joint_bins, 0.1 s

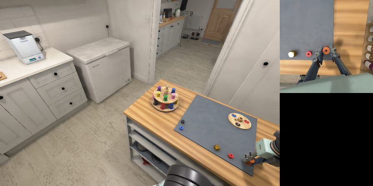R joints -47 -63 -113 111 -72 51 5, 105 -488 924, 13 -11 -99, -61 -79 1, 25. Torso joints 437. Base. Camera 2 115 1582, 74 -18 -65, -24 -97 0

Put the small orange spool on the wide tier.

130 131 131 129 131 130 127 38 128 128 128 128
